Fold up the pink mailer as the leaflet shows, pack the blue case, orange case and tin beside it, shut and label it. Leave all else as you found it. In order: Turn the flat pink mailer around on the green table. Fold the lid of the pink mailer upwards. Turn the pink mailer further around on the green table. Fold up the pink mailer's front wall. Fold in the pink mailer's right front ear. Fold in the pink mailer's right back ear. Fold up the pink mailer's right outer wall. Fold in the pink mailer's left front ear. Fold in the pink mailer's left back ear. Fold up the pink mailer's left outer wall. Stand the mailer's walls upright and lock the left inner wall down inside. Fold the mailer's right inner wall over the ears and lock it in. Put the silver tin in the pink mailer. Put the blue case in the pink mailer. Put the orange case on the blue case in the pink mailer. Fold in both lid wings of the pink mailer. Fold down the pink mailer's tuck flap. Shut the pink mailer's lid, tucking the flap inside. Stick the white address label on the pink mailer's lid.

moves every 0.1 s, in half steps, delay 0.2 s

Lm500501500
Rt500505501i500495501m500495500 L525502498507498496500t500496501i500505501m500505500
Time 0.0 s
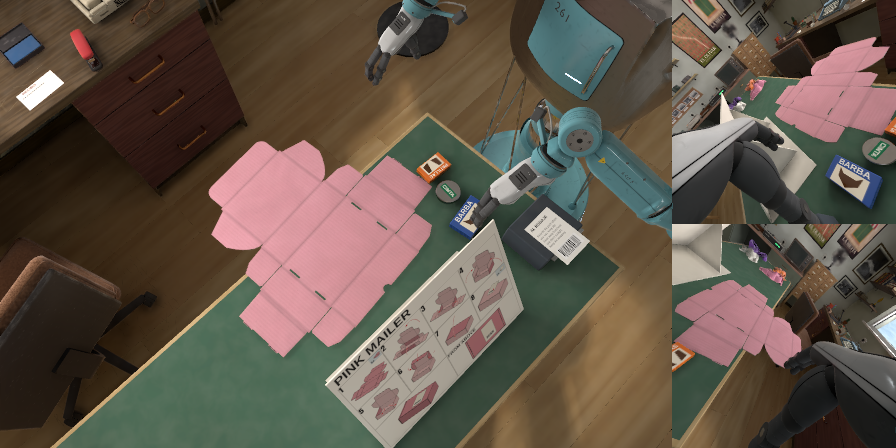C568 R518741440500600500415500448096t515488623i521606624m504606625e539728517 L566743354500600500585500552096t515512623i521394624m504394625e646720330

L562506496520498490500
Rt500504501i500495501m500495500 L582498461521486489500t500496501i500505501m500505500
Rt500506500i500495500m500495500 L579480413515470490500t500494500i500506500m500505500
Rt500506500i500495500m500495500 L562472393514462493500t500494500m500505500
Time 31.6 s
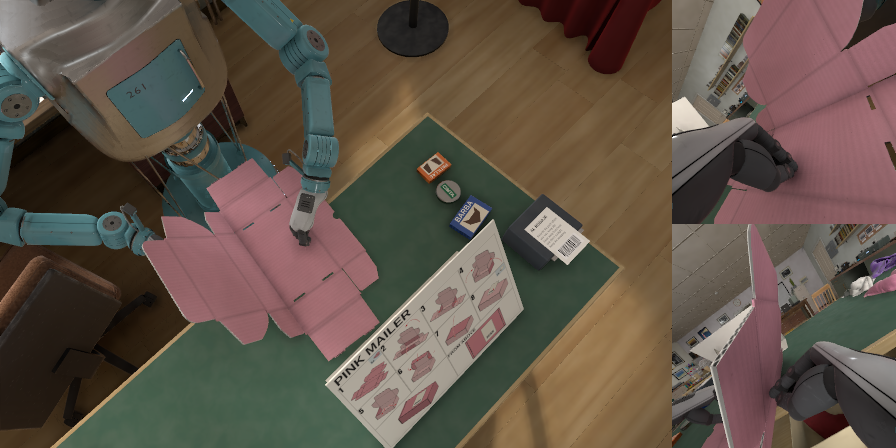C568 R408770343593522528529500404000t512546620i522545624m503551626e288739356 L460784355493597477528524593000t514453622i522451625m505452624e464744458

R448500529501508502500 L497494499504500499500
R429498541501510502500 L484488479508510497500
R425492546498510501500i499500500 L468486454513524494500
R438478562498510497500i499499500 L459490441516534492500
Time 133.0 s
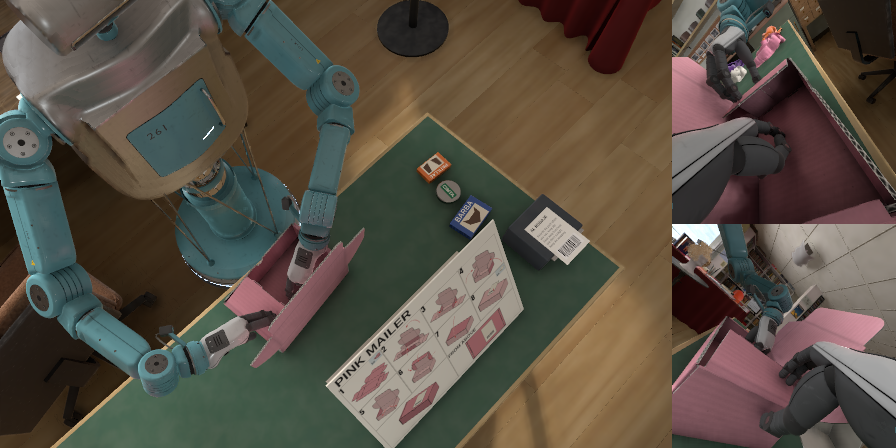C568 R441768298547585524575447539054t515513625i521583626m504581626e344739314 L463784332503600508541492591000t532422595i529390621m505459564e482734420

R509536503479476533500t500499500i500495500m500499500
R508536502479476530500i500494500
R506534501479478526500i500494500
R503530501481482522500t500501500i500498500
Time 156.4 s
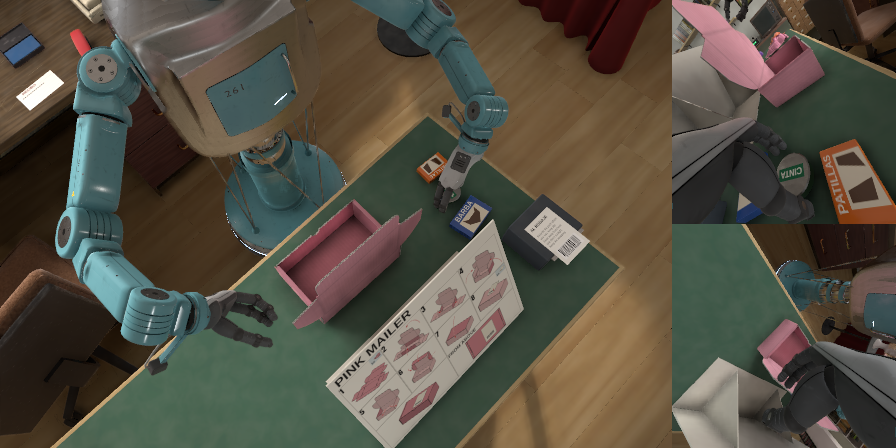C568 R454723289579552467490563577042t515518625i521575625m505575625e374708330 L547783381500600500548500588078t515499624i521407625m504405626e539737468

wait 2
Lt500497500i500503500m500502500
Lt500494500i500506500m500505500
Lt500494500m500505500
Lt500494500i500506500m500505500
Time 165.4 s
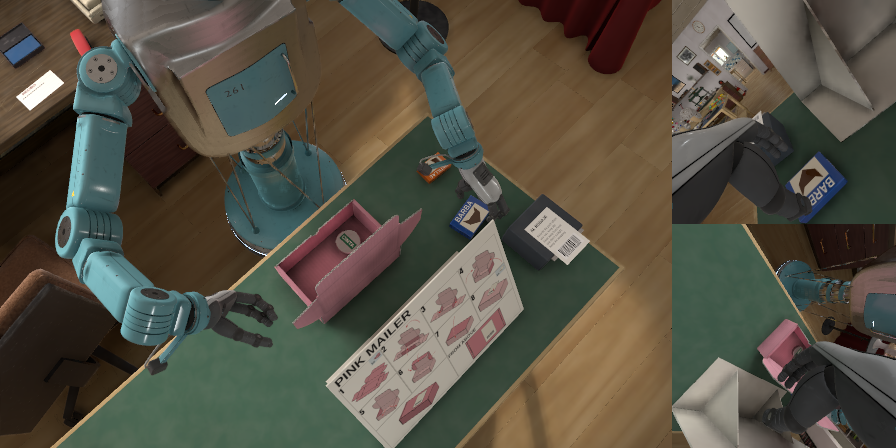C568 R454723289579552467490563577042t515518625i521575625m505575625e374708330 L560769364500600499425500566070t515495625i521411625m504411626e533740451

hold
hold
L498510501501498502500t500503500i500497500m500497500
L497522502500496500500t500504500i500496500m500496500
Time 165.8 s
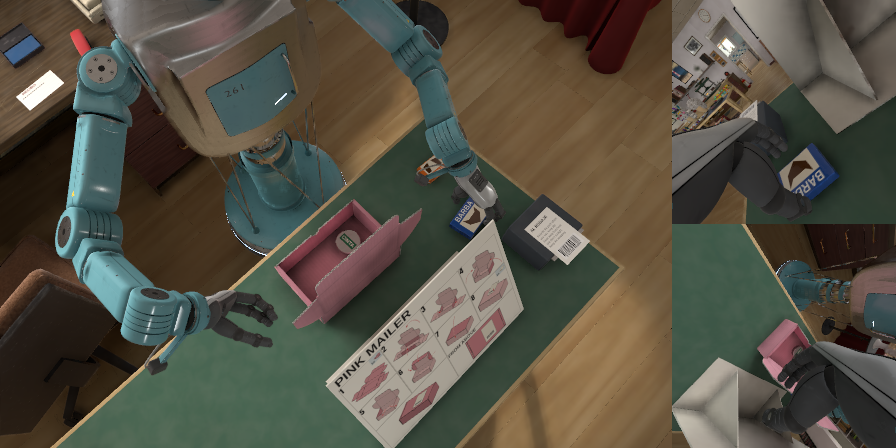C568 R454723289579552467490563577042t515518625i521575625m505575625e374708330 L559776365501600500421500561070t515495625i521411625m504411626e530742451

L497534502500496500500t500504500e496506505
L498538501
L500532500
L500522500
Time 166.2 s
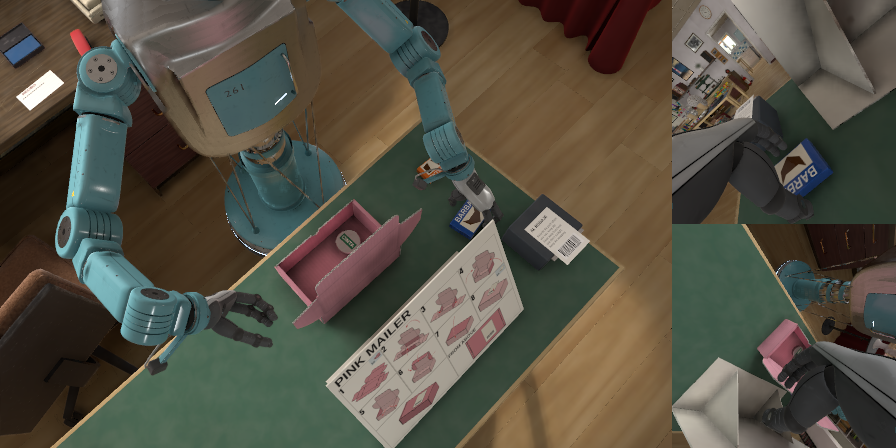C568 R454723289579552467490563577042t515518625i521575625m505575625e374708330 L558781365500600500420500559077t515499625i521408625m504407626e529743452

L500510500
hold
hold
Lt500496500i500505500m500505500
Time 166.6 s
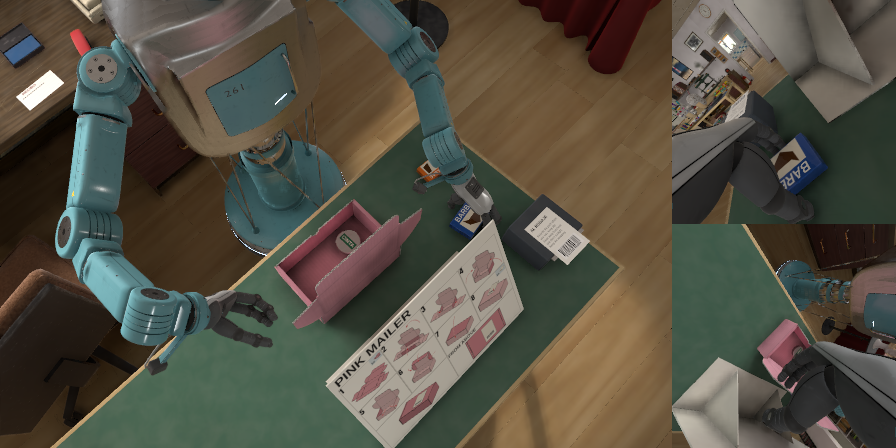C568 R454723289579552467490563577042t515518625i521575625m505575625e374708330 L558784365500600500419500559078t515500625i521407625m504407626e529744452

hold
Lt500496500i500505500m500505500
Lt500496500i500505500m500505500
Lt500496500i500505500m500505500
Lt500496500i500505500m500505500
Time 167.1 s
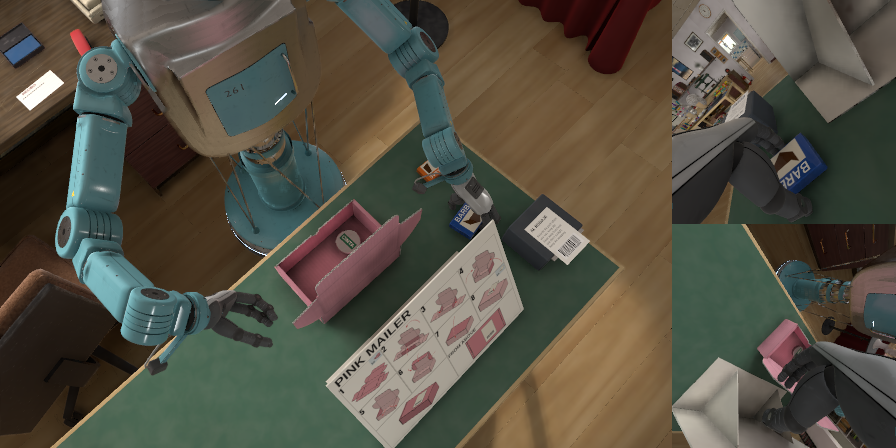C568 R454723289579552467490563577042t515518625i521575625m505575625e374708330 L558784365500600500419500559069t515496625i521413625m504412626e529744452

Lt500496500i500505500m500505500
Lt500496500i500505500m500505500
Lt500496500i500505500m500505500
Lt500499500i500501500m500501500
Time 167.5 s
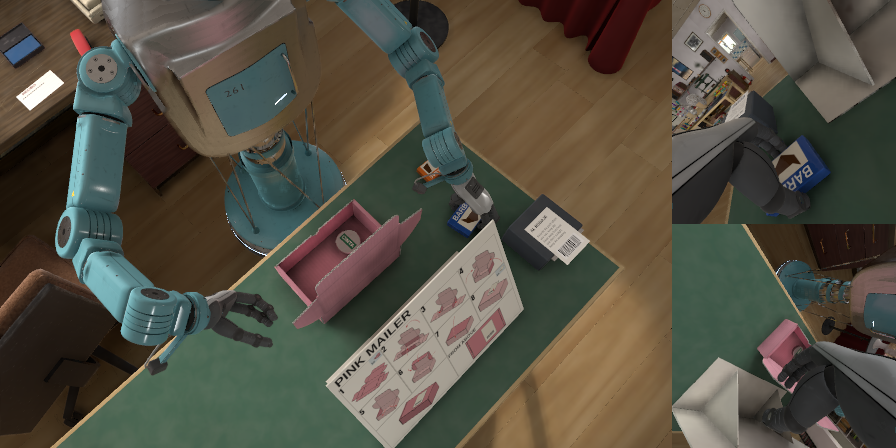C568 R454723289579552467490563577042t515518625i521575625m505575625e374708330 L558784365500600500419500559058t515491625i521419625m504418626e529744452

Lt500493500i500503500m500501499
Lt501487499i500506499m500503499
Lt501486499i500508499m500504499
Lt501486499i499509499m500506499
Li499510499
hold
Lt500486499
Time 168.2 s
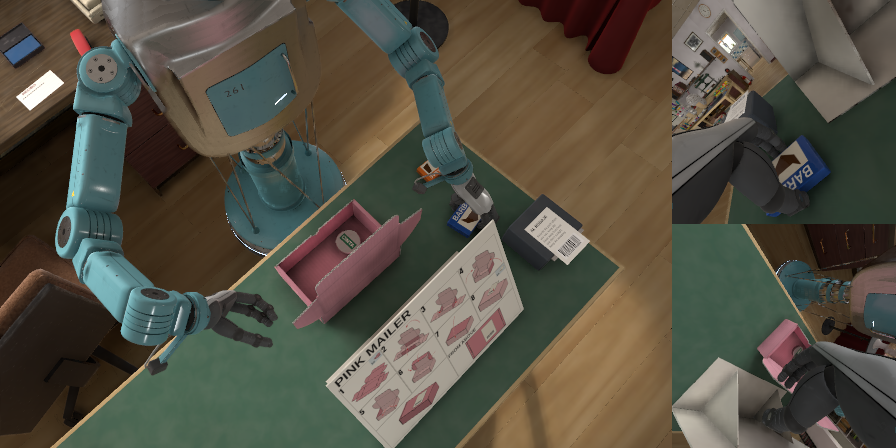C568 R454723289579552467490563577042t515518625i521575625m505575625e374708330 L558784365500600500419500559055t515490624i521420625m504419625e529744452

L500498500
L500486500
L502470499
L502450496497504499500
L506436494497506499500
L505428492498512497500
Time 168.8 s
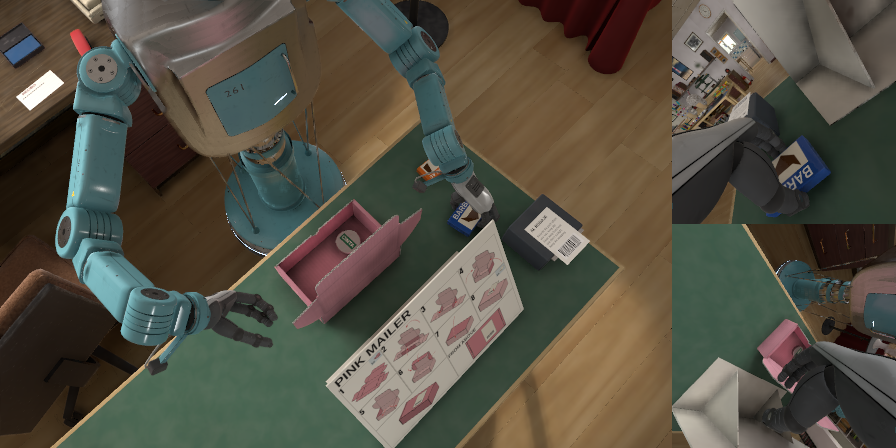C568 R454723289579552467490563577042t515518625i521575625m505575625e374708330 L558782365500600500420500559055t515490625i521421625m504420625e529744452

L499432491498516497500
L488442489499522498500
L476452485499526498500
L469460485501528497500
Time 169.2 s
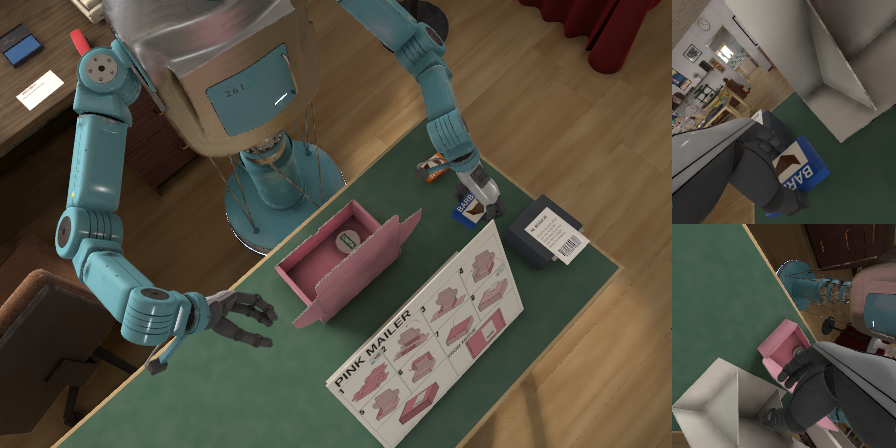C568 R454723289579552467490563577042t515518625i521575625m505575625e374708330 L559770364502600498423502564055t515490625i521421625m504420625e533740451

L464464488501530497500
L460466497503534498500
L458472508507536496500
L451486527514538496500
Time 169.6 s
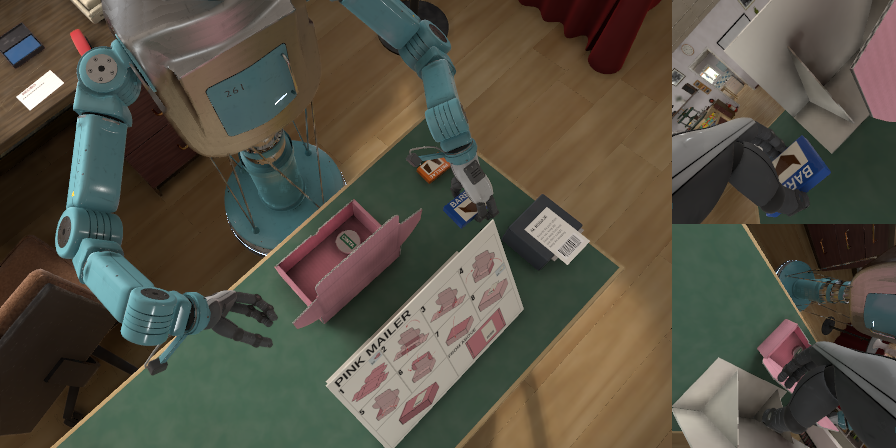C568 R454723289579552467490563577042t515518625i521575625m505575625e374708330 L554760361503600498437504577055t515490625i521421625m504420625e535737450

L441502545522542497500
L434516560528544499500
L426520558528546499500e510494522
L396516527518554502500
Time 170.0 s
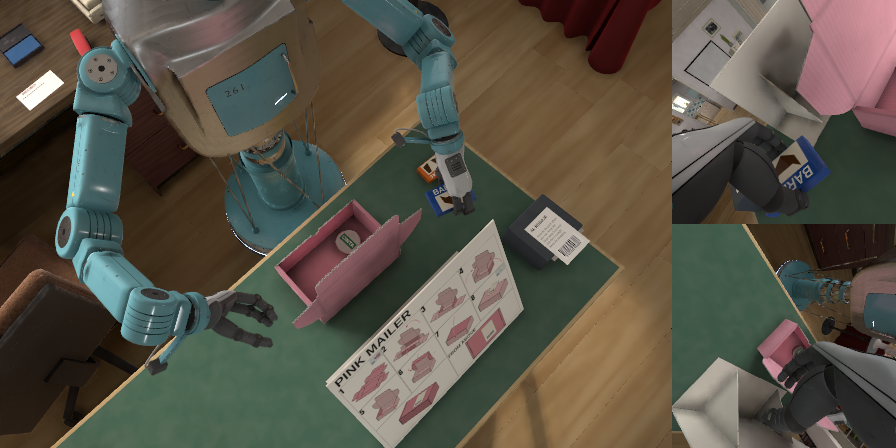C568 R454723289579552467490563577042t515518625i521575625m505575625e374708330 L543756366507600506463497593055t515490625i521421625m504420625e537735452

L369506490509560506500
L378496453500552507500
L408488431493538507500
L420490418491530508500
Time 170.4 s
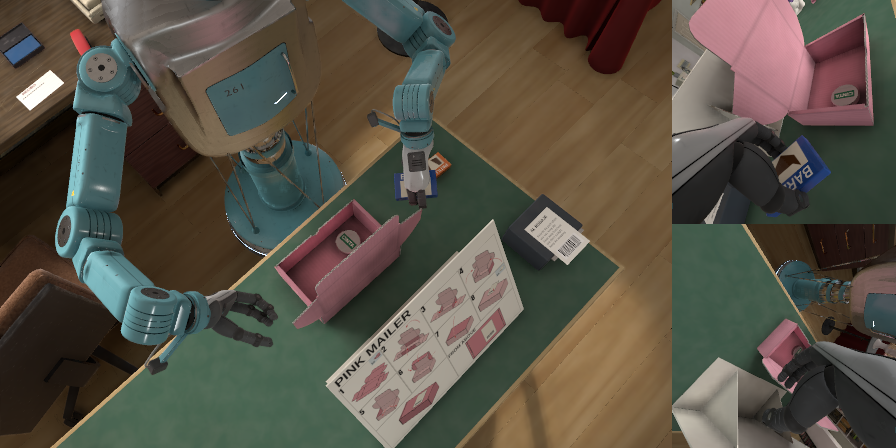C568 R454723289579552467490563577042t515518625i521575625m505575625e374708330 L522758372511598515501485599055t515490625i521421625m504420625e536736452

L418498415492526510500
L414504413494520509500
L413506411494516509500
L412504412494514509500
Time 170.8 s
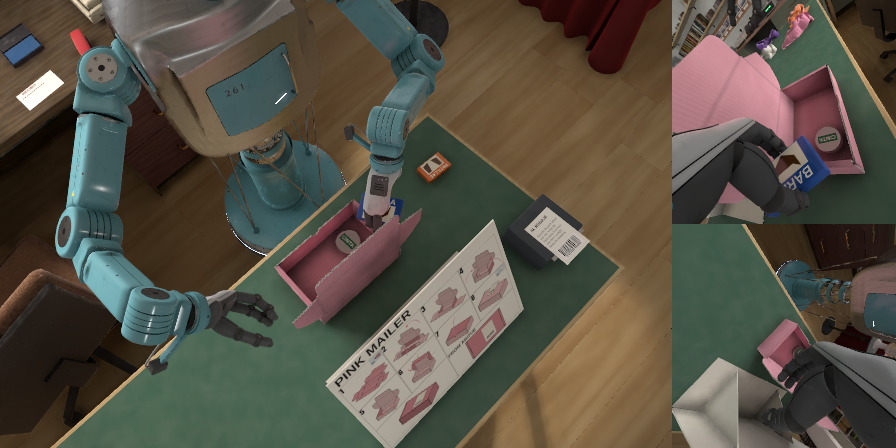C568 R454723289579552467490563577042t515518625i521575625m505575625e374708330 L506757359509599509523489597055t515490625i521421625m504420625e528736437

L413502414494512509500
L419502419493510507500
L429506432490506507500e455480453
L458530458e480490480
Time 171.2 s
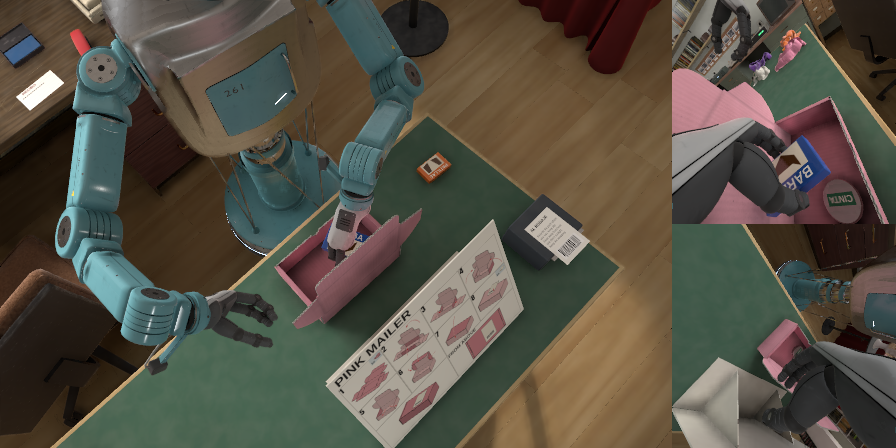C568 R454723289579552467490563577042t515518625i521575625m505575625e374708330 L485758338503600505537495593055t515490625i521421625m504420625e516733421

L487556484497500502500e495510503
L502572499
L503576501
L500574500
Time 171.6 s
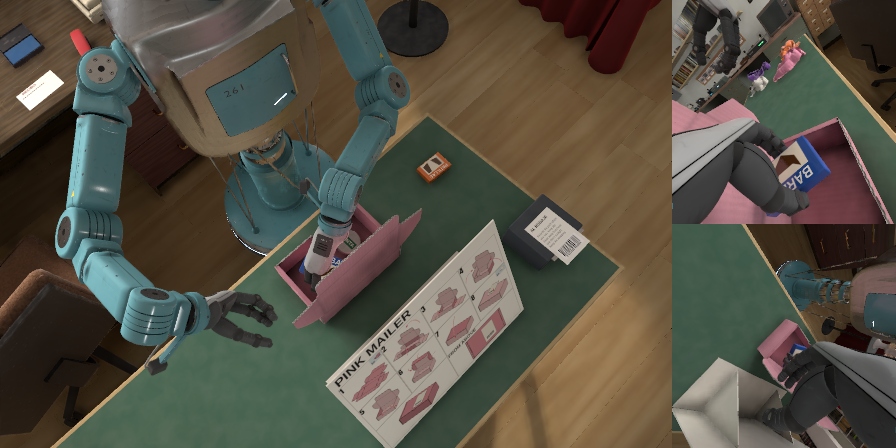C568 R454723289579552467490563577042t515518625i521575625m505575625e374708330 L475764328500600501540499592055t515490625i521421625m504420625e509731415

L500570500
L501552502
L501534502
L500516500
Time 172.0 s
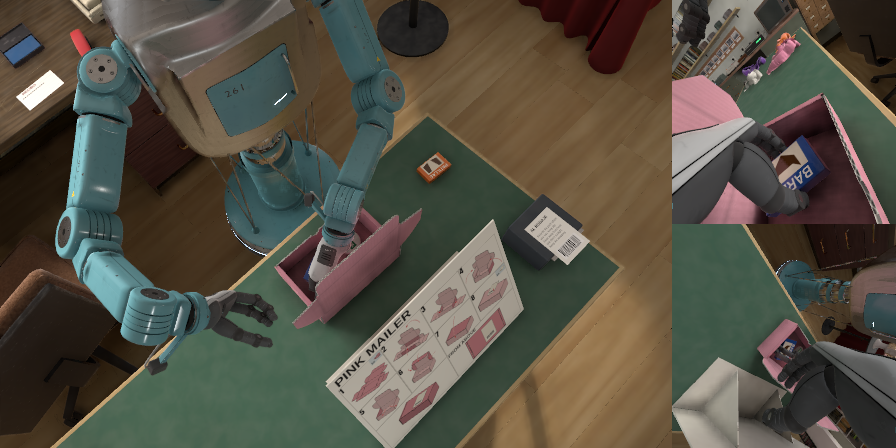C568 R454723289579552467490563577042t515518625i521575625m505575625e374708330 L475779328500600501539499592055t515490625i521421625m504420625e507736418

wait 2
Lt500489499i500507499m500504499
Lt500496500i500502500m500501500
Lt500501500i500499500m500499500
Lt500501500i500499500m500499500
Lt500502500i500498500m500498500
Lt500502500i500498500m500497500
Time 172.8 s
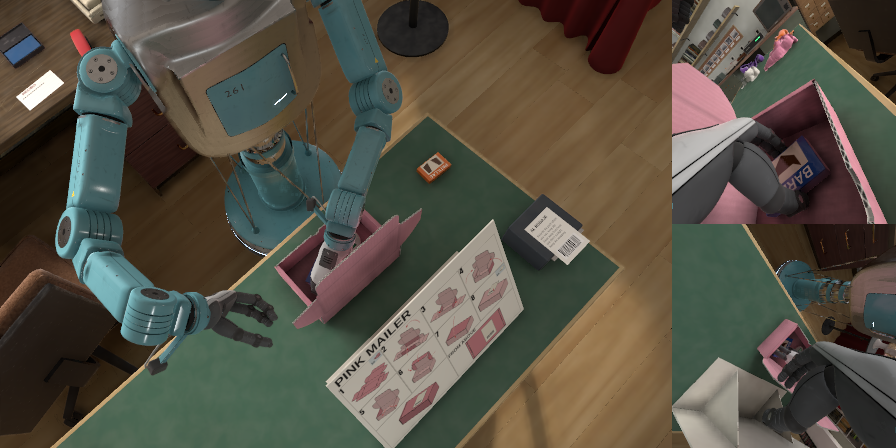C568 R454723289579552467490563577042t515518625i521575625m505575625e374708330 L475784328500600500539500592056t515491625i521420625m504419625e506738419

Lt500505500i500493500m500493500
Lt500505500i500492500m500493500
Lt500503500
Li500497500
L500498500m500499500
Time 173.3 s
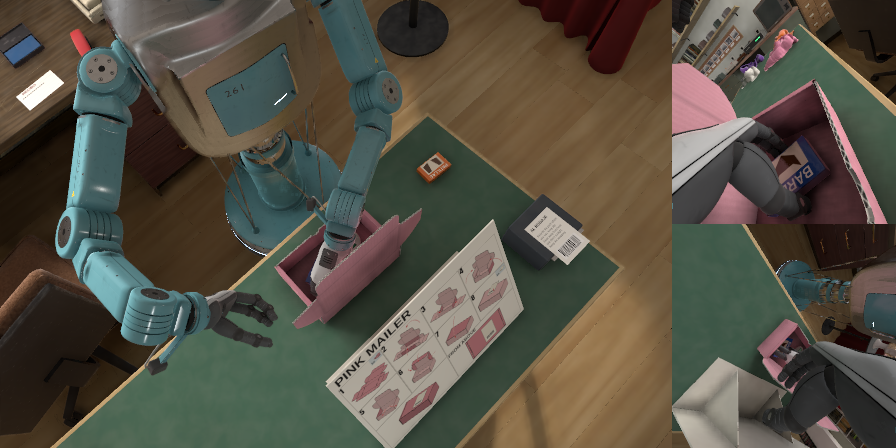C568 R454723289579552467490563577042t515518625i521575625m505575625e374708330 L475784328500600500539500592069t515496625i521413625m504412625e506738419

L500486500
L500468500
L500442500
L500422500
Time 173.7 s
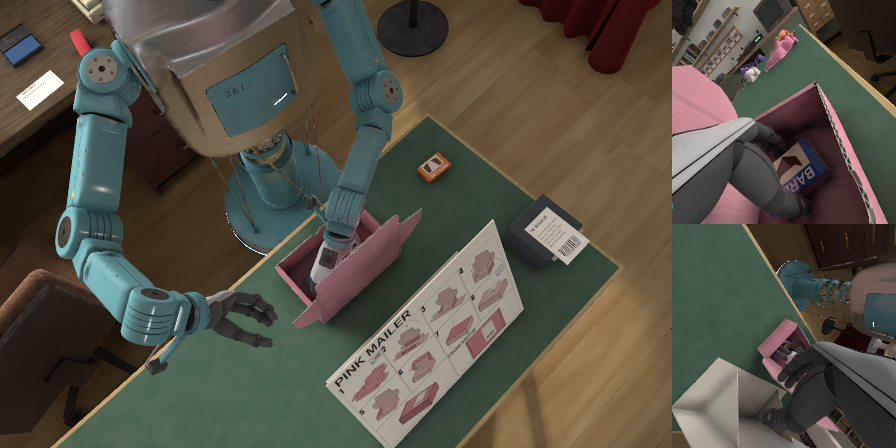C568 R454723289579552467490563577042t515518625i521575625m505575625e374708330 L475783328500600500539500592072t515497625i521410625m504410625e506737419

L500412500
L506418506
L532448531506492501500
L563480564511482502500
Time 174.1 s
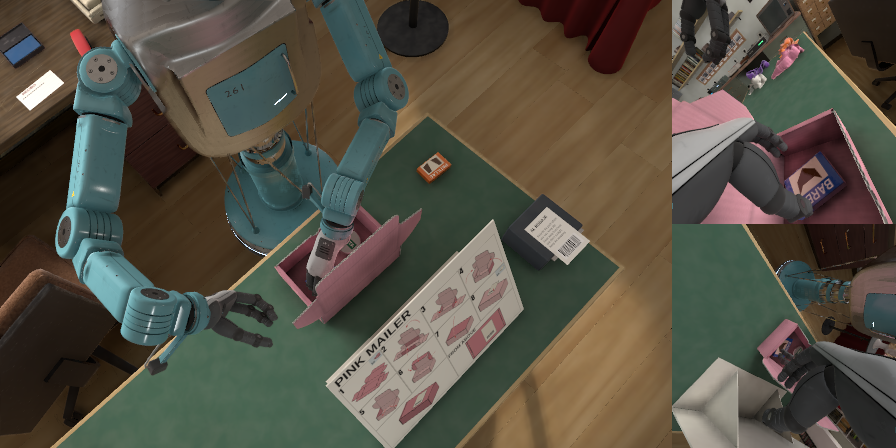C568 R454723289579552467490563577042t515518625i521575625m505575625e374708330 L475766329500600500539500592072t515497625i521410625m504410625e509733417

L583502587514474503500
L588504595511468502500e568522580
Re493492500 L589502600508464502500
L590498599503462501500
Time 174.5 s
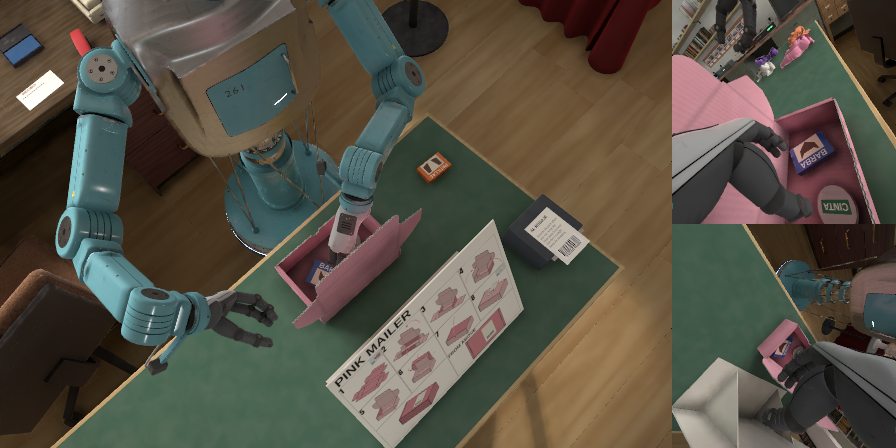C568 R454723289579552467490563577042t515518625i521575625m505575625e374708330 L488761342498600507526494596072t515497625i521410625m504410625e518734424

L592500600502458499500
L595504603503456498500
L596506600504454495500
L597506597503452493500
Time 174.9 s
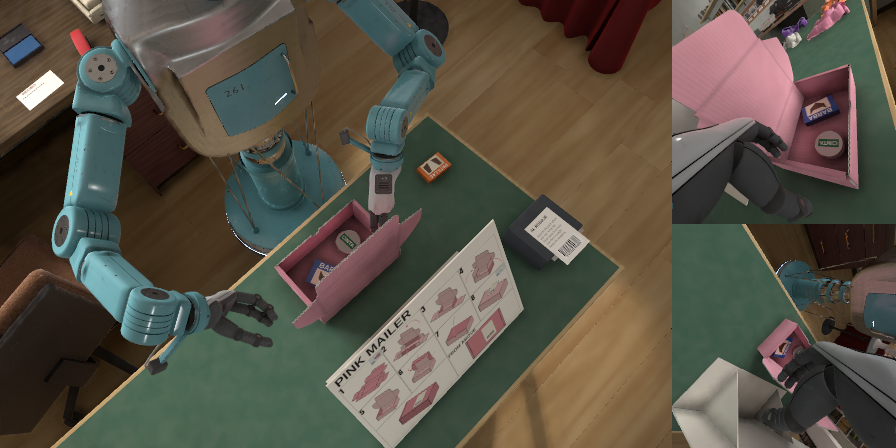C568 R454723289579552467490563577042t515518625i521575625m505575625e373707330 L507761363496600507498493600072t515497625i521410625m504410625e531738444

L594506594501452490500
L592506590500456488500
L585512583501460487500
L575518571500462488500
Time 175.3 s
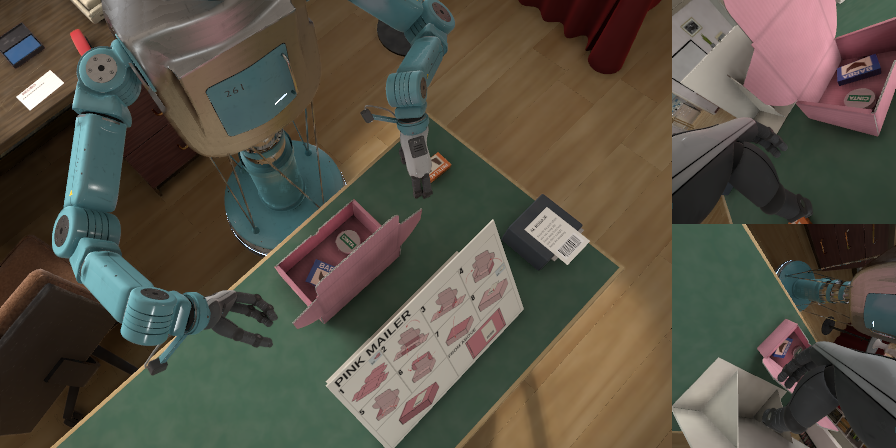C568 R454723289579552467490563577042t515518625i521575625m505575625e373707330 L525762381498600507468493595072t515497625i521410625m504410625e538738466

L548528552497470492500
L523542535494478499500
L504552521491482504500
L499554513490486507500
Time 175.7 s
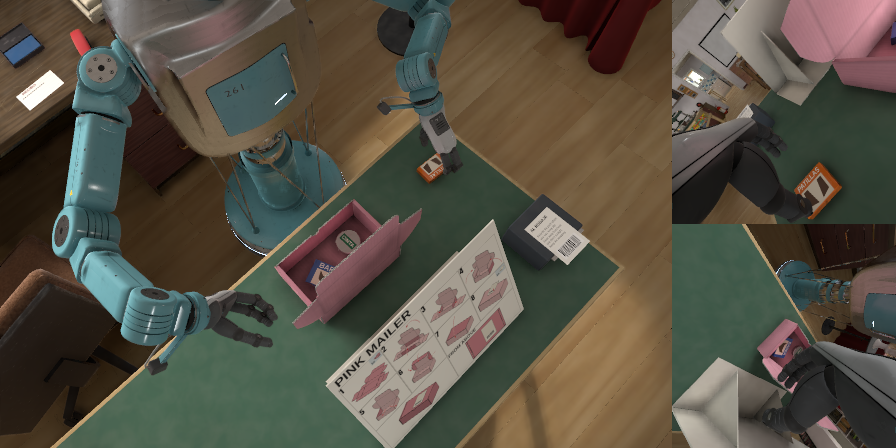C568 R454723289579552467490563577042t515518625i521575625m505575625e373707330 L540767396503600505443498582072t515497625i521410625m504410625e540735483

L497534507493492504500
hold
hold
hold
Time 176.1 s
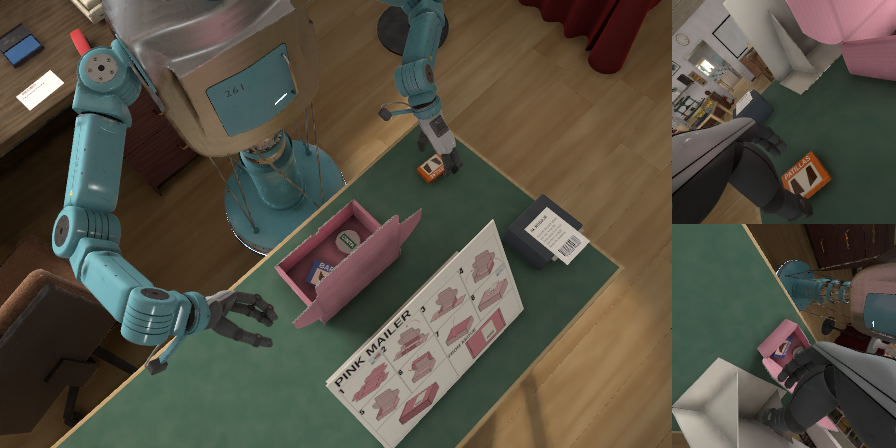C568 R454723289579552467490563577042t515518625i521575625m505575625e373707330 L540775399500600500436500577072t515497625i521410625m504410625e536737489

L498512501t500499500i500501500m500501500
L497524502500498500500t500494500i500504500m500502500
L498534501t500499500i500501500m500501500
L499538498t500494500i500504500m500503500
L500532500t500501500i500499500m500501500
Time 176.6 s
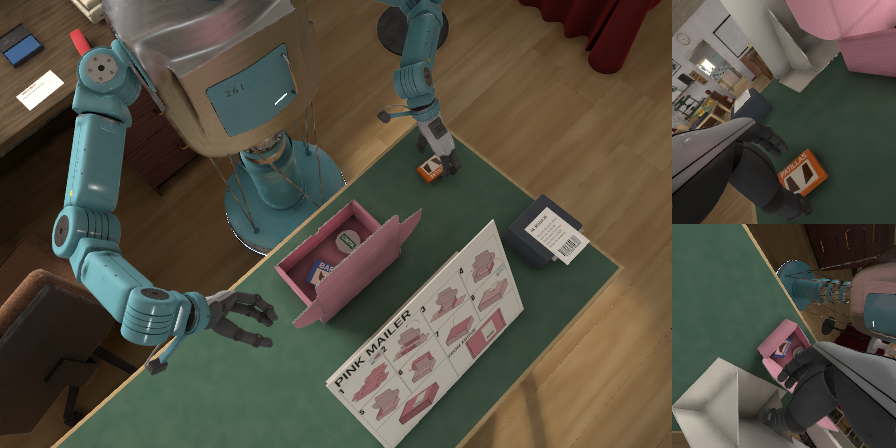C568 R454723289579552467490563577042t515518625i521575625m505575625e373707330 L540778399500600500435500576068t515494625i521412625m504411625e536738490

L500522500m500499500
L500510500m500499500
L498504501
hold
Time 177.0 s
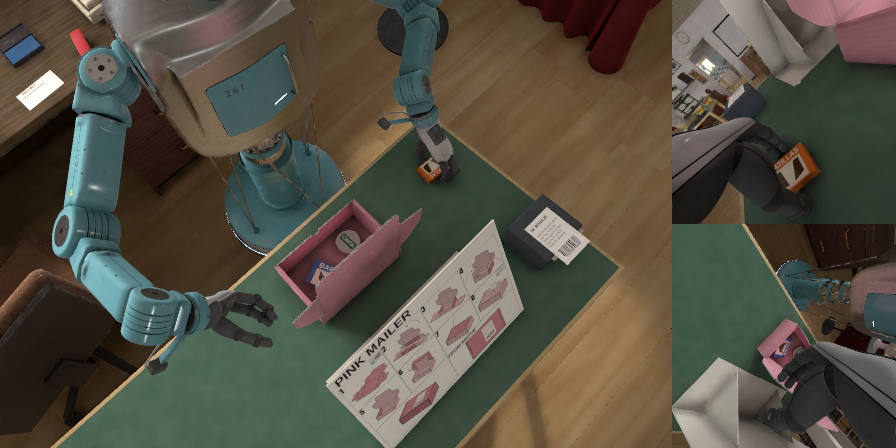C568 R454723289579552467490563577042t515518625i521575625m505575625e373707330 L540784399500600500435500576068t515494625i521412625m504412625e534740490

L500500500
hold
Lt500496500i500505500m500505500
hold
Lt500496500i500505500m500505500
Lt500496500i500505500m500505500
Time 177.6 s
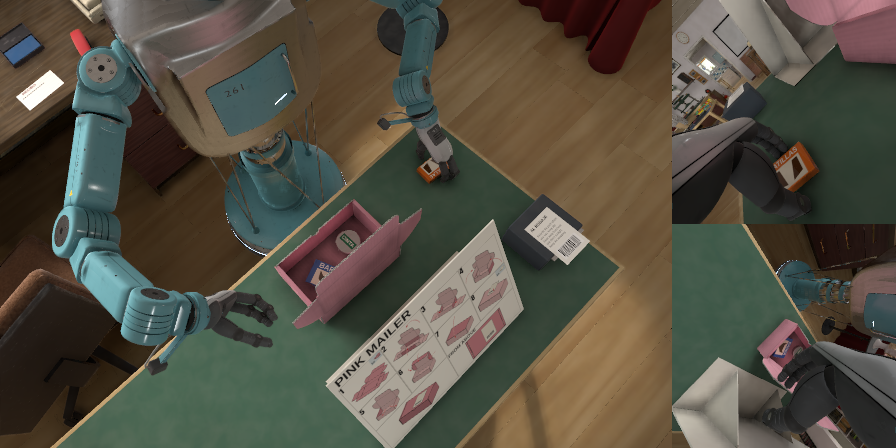C568 R454723289579552467490563577042t515518625i521575625m505575625e373707330 L540784399500600500435500576067t515494625i521413625m504413625e533740490

Lt500496500i500505500m500505500
Lt500496500i500505500m500505500
Lt500496500i500505500m500505500
Lt500496500i500505500m500505500
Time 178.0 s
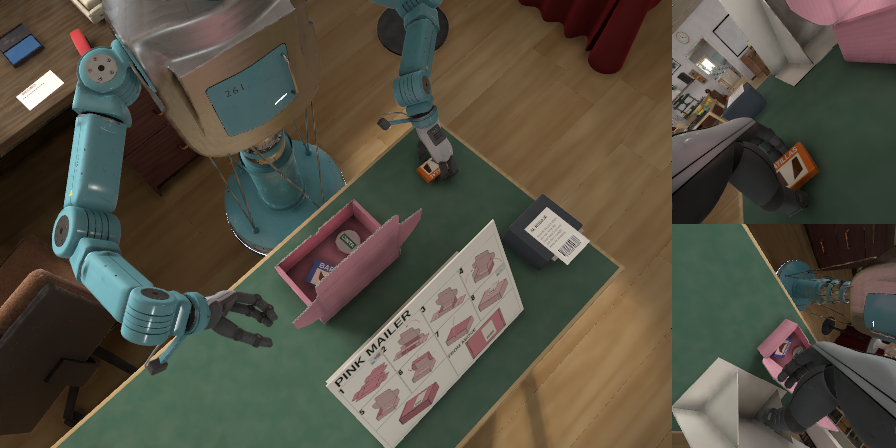C568 R454723289579552467490563577042t515518625i521575625m505575625e373707330 L540784399500600500435500576056t515489625i521419625m504418625e533740490

Lt500496500i500505500m500505500
Lt500501500i500502500m500505500
Lt500496499i500502499m500501499
Lt501489499i500505499m500501499
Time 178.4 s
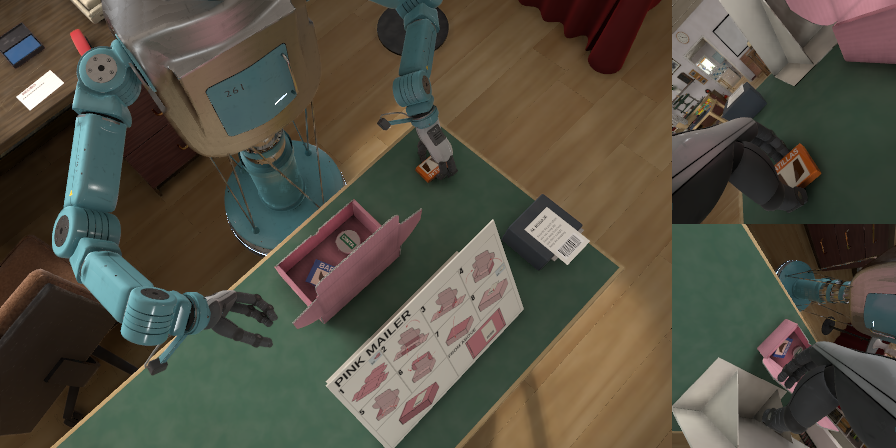C568 R454723289579552467490563577042t515518625i521575625m505575625e373707330 L540784399500600500435500576046t515486625i521425626m504425626e533740490

Lt501484498i500507499m500502499
Lt501486498m500504499
Lt501486498i500510499m500506499
Lt500487498
